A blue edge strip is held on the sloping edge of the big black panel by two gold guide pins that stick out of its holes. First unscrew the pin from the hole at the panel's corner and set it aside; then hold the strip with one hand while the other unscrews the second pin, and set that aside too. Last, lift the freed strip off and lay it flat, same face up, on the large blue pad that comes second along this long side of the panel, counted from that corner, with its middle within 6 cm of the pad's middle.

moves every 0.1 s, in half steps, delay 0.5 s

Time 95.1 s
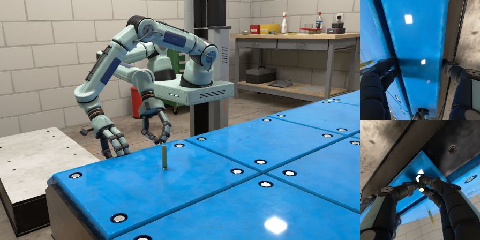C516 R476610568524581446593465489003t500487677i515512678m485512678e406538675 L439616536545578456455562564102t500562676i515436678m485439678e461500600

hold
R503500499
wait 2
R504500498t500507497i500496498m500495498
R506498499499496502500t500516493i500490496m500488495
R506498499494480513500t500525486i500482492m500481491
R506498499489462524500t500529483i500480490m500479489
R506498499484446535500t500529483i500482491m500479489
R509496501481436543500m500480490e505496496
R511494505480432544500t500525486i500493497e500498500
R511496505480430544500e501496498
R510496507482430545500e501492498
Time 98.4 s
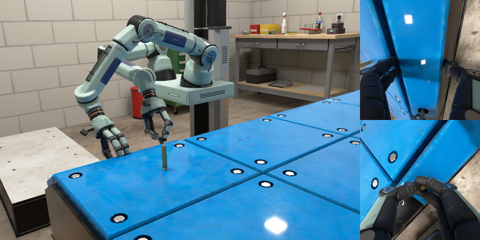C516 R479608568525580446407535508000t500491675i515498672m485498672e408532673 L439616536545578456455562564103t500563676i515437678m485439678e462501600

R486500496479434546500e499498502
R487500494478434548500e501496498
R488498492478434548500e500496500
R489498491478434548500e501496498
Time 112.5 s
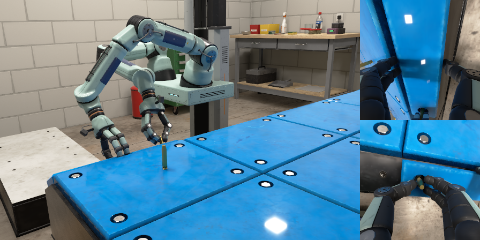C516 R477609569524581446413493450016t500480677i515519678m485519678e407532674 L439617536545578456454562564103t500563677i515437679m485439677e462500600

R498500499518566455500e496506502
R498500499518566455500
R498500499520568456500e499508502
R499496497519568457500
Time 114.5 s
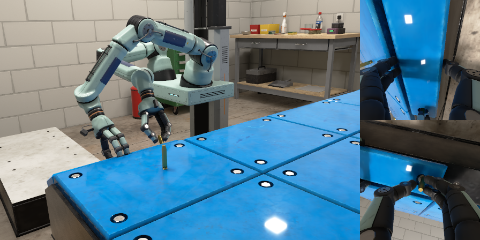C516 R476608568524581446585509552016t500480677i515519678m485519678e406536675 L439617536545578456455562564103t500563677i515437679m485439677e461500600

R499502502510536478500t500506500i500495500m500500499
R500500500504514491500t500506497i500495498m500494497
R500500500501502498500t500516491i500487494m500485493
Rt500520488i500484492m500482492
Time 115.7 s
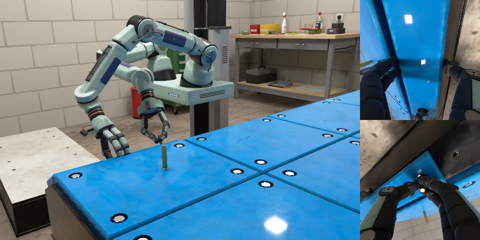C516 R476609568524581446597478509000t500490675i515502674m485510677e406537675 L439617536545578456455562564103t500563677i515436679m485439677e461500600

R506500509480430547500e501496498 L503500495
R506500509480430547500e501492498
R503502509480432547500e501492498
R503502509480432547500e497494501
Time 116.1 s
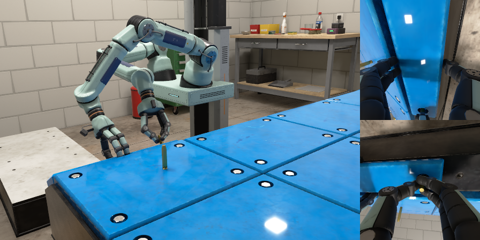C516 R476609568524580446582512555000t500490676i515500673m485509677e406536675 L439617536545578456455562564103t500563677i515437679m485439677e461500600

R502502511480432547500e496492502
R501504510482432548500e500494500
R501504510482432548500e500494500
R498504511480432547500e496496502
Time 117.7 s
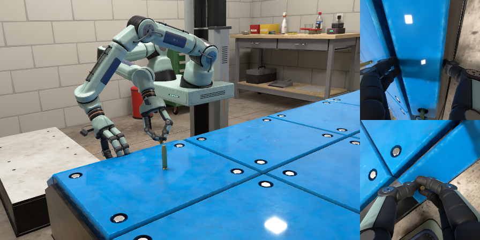C516 R478608569526581448404527493000t500489675i515500673m485507676e407533674 L439617536545578456455562564103t500563677i515437679m485439677e461500600

R486500496478434548500e496494502
R486500496478434548500e498498503
R487498494478432548500e497494501
R488496492478432548500e499498502
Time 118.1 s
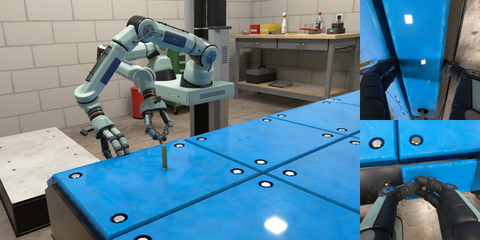C516 R478608569526581447416491446000t500491675i515501673m485498672e407532674 L439617536545578456455562564103t500563677i515436679m485439678e461501600

R491496492479434546500
R491494492479434546500
R495494489478432548500
R497494491478432548500e502500497
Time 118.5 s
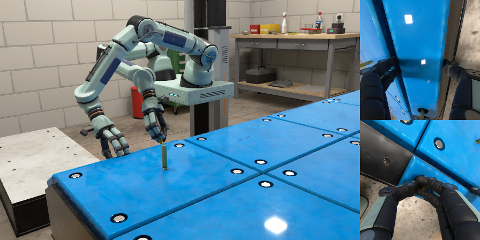C516 R478609570525581447460459418000t500491675i515501673m485498672e407531674 L439617536545578456455562564103t500563677i515437678m485439678e461500600

R501494491477432545500
R500494493479438542500t500523487i500492496m500493496
R501496496483446537500t500510494i500503501m500504501 L504498493499500502500
R502496497488462525500t500495500i500514505m500516505
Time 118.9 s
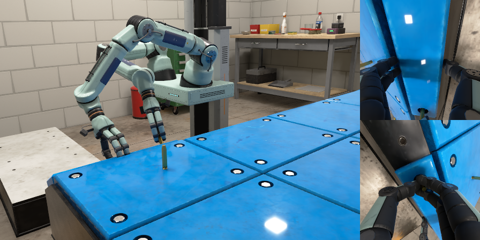C516 R477609570524581447519443420000t500491675i515500673m485498672e407530674 L438617536545578456455562564103t500563677i515437679m485439678e461500600

R504496498494482513500t500489502i500519506m500520506
Ri500521506m500520506
Ri500522507m500521506
Ri500523507m500520506
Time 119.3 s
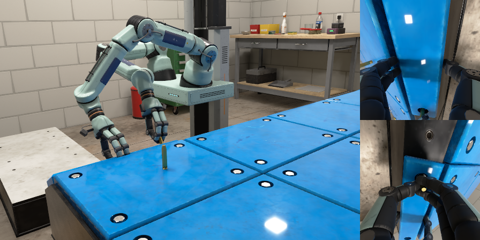C516 R476609569524581447567446449000t500491675i515500672m485498672e406530675 L438617536545578456455562564103t500564677i515437678m485439678e461500600

Ri500525507m500521505
Ri500525507m500518504
R502498497i500514503m500508501 L503500495
Ri500495499m500495499 L503500495
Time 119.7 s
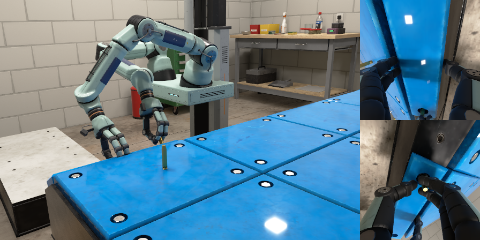C516 R475609570524581447574449455004t500481676i515506673m485508675e406529675 L439617536545578456455562564103t500564677i515437678m485439678e461500600

R499500502502510494500i500489498m500491498e497510501
R502500501508526481500i500489498
R502500501514546468500m500495499
R500500500517560461500
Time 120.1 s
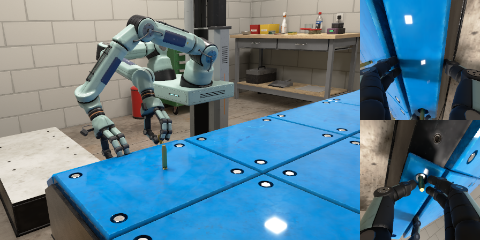C516 R476609569524581447574449456027t500480677i515531681m485528680e407529674 L439617536544578456454562564103t500564676i515437678m485439678e462500600

R502500501519564457500e497504501
R502500501520566456500
R504500501520568456500
R504500501518568455500e498504499
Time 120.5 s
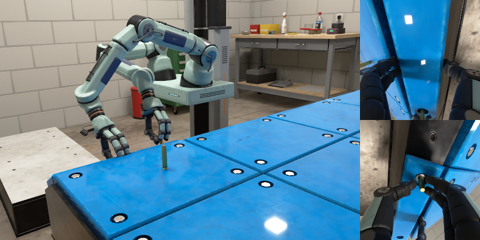C516 R476609569524581446557443440018t500480677i515520679m485520678e406530674 L439617536544578456455562564103t500564676i515437678m485439678e462500600

R503500499518566455500
R500500500520566456500e499508502
R503496499520566456500
R503498499520568456500
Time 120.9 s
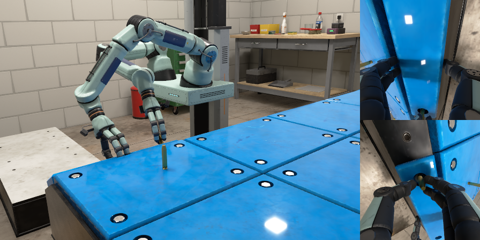C516 R476609569524581447501445417016t500480677i515519678m485518678e407530674 L439617536544578456455562564103t500564676i515437678m485439678e461500600

R501498498520568456500e499508502
R501498498518566455500 L502498494
R501500498518566455500
R501498498520568456500
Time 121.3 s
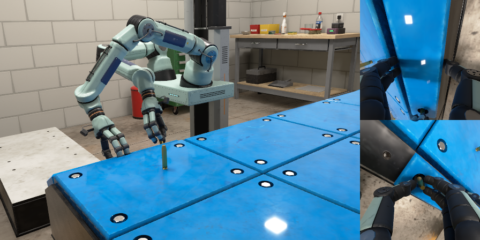C516 R477609569524581447445466424016t500480677i515519678m485518678e406531675 L439617536544578456455562564103t500564676i515437678m485439678e461500600

R501500498520568456500e501504498 Le499500497
R499498497520568456500
R499500497520566456500e499510502
R499498497520566456500
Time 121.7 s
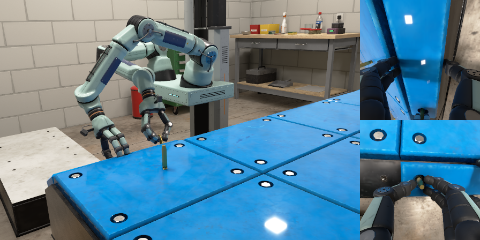C516 R477608569525581446409500459016t500480677i515519678m485518678e406532675 L439617536545578456455562564103t500564676i515437678m485439678e462500600

R498500499520568456500
R498498499517568456500e500502500 L503498495
R498500499517566456500
R498500499520566456500 Li500502500
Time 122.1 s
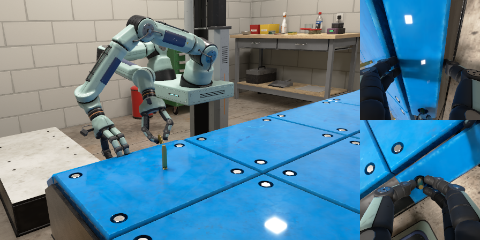C516 R477608569524581447407534510016t500480677i515519678m485518678e407533674 L439617536545578456455562564103t500564676i515437678m485439678e461500600

R500502500521568454500e501504498
R498498499520568456500
R498498499520566456500e500508500
R498498499520566456500
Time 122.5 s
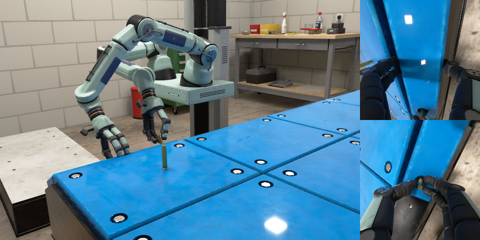C516 R477608568524581446439556556016t500480677i515519678m485518678e407534675 L439617536544578456455562564103t500564676i515437679m485439678e461499600

R497502501520568456500
R499502502520568456500e496506502
R499500502518568455500
R499502502520566456500e498508503
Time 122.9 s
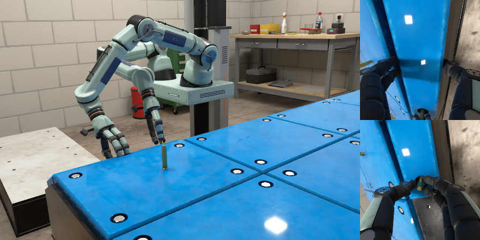C516 R477608568524581447495556583016t500480677i515519678m485518678e407534675 L439617536544578456455562564103t500564676i515437678m485439678e461500600

R498498499519566457500
R499502502520568456500
R499504502520568456500t500502500i500497500m500498500e496510502
R499500502520566456500t500505500i500494500m500495500
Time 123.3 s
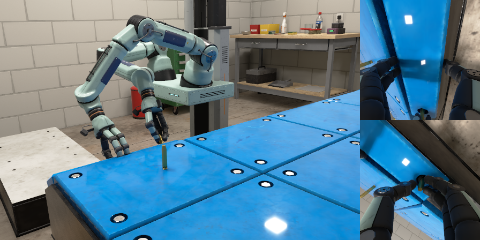C516 R476609568524581446552535577016t500480677i515519678m485518678e406536675 L439617536544578456455562564103t500564676i515437678m485439678e462500600

R501500503520566456500t500505500e499510502
R500498500518564459500t500505500i500494500m500501500
R499504502515556464500t500505500i500494500m500502500
R499504502511540473500t500505500i500494500
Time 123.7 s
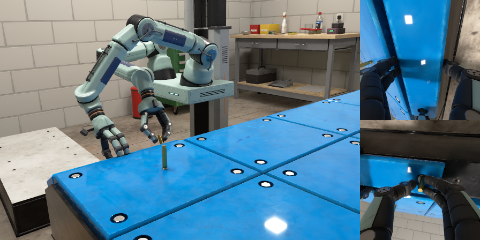C516 R476608568524581446590502543016t500480677i515518678m485518678e406536675 L439617536544578456455562564103t500564676i515437678m485439678e461500600

R500500500506518487500t500504498i500496498m500497499
R500500500502504497500t500514493i500488494m500487496
Rt500524486i500481489m500479491
R503498499497492505500t500522488i500483492m500483493
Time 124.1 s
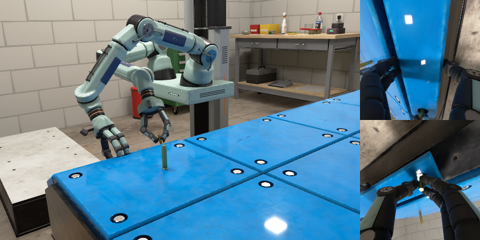C516 R476609569524581446595470498006t500486677i515512679m485516678e405537676 L439617536544578456455562564103t500564676i515437678m485439678e461500600

R506494499492474516500t500519490i500490496e501500498
R509494501487454530500t500520488i500492496m500484492
R509494501483440539500t500523486i500490494m500482491
R508494503481434543500t500525485i500489494m500481491e500492500
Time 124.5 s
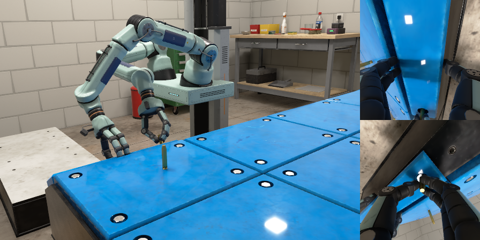C516 R475609569524581446593465489000t500490675i515504675m485513677e405538676 L439617536544578456455562564103t500564676i515437678m485439678e461500600

R507496504480432544500t500526485i500488494m500480491e501500498 L502500494
R508496506479430546500e501498498
R507498507480430547500e501492498
R506498509482430545500e501494498
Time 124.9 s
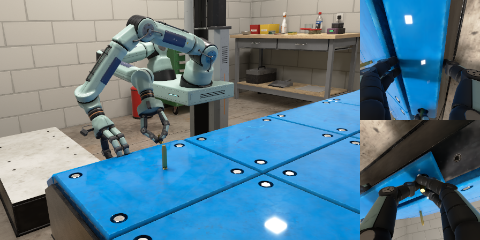C516 R475609568524581446597484519000t500490675i515500673m485512676e406537675 L439617536544578456455562564103t500564676i515437678m485439678e461500600

R506500509482430545500 L503498495
R505500511480430547500
R505502511480430547500e496496502
R503502509480432547500 L504498493
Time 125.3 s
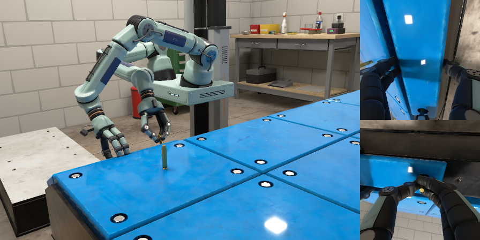C516 R476608568524581446575520563000t500490675i515499673m485511676e406536675 L439617536545578456455562564103t500564676i515437678m485439678e461500600

R502502511480432547500
R501504510480430547500
R498504511480432547500e495498504
R498504511482432548500e499498502
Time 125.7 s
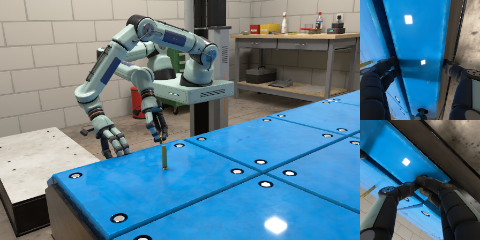C516 R476608567524581446525548584000t500489676i515498673m485510676e406535675 L439617536544578456455562564103t500564676i515437678m485439678e461500600

R496506509481432550500e500494500
R493506510479432549500e497494501
R492506509479434549500e496492502
R493506507479434549500e495496504
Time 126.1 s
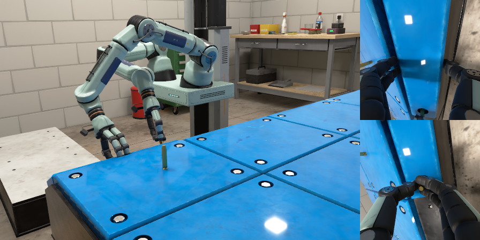C516 R477607568526580446467560573000t500489676i515498674m485509676e406534675 L439617536544578456455562564103t500564676i515437678m485439678e462500600

R491506506477434549500
R489504505477434549500
R488504504477434549500
R488504504477434549500e495498504
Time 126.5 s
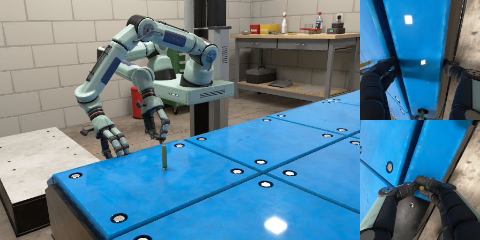C516 R478608568526581447420549535000t500489676i515499674m485509675e407533674 L439617536544578456455562564103t500564676i515437678m485439678e461500600

R487502501478434548500e495500504
R487502501478434548500e496496502
R487502498476434547500e493496503 L503500495
R485500497476434547500e493496503
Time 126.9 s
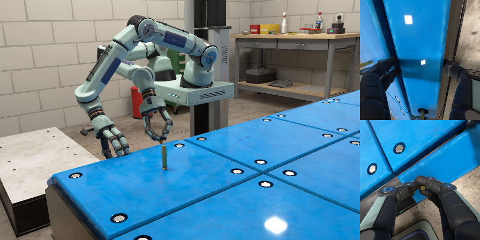C516 R478608569526581448403520483000t500490675i515499674m485509675e407532674 L439617536544578456455562564103t500564676i515437678m485439678e462500600

R486500496478434548500e499498502
R487498494478432548500e497496501
R490498493478432548500e497496501
R491496492478434548500m500489494e500496500
